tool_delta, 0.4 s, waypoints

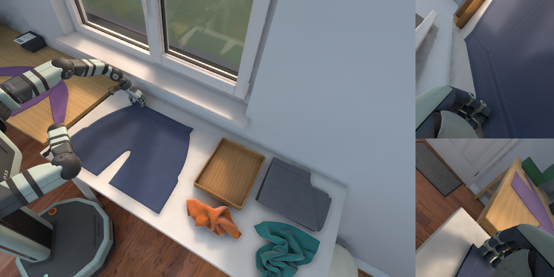R -656 1010 657, 0 100 0, -81 1 59, 40, tips 13 13 104, 17 65 105, 4 66 105, -10 66 102. L -337 1010 980, -1 100 1, -97 -1 26, 41, tips 13 -12 105, 17 -66 105, 4 -66 105, -10 -67 102. Base. Camera 1028, 5 80 60, 100 -7 0

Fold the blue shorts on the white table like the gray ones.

R500500500500500500501t500500500i500500500m500500500r500500500 L501501499500500500499t500500500i500500500m500500500r500500500 B500500500
